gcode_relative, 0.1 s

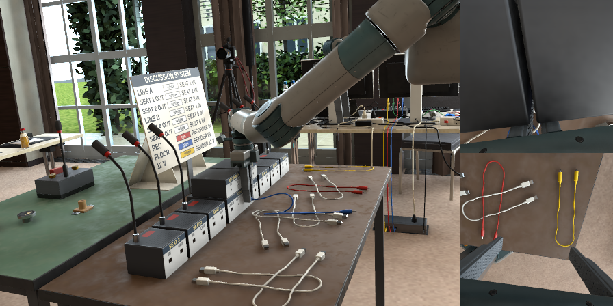R 380 -448 238, -10 0 -99, 0 -100 0, 128. L 611 -9 44, -2 0 -100, 0 -100 0, 12. Base. Camera 47 1337 516, 41 -89 -21, -91 -40 -8

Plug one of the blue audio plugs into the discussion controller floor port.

T1 G91 G1 X4.6 Y11.2 Z-5.6 A0.1 B0.0 C-3.0 S88.0
T2 G91 G1 X-4.3 Y0.4 Z-0.9 A0.0 B0.0 C0.0 S0.0
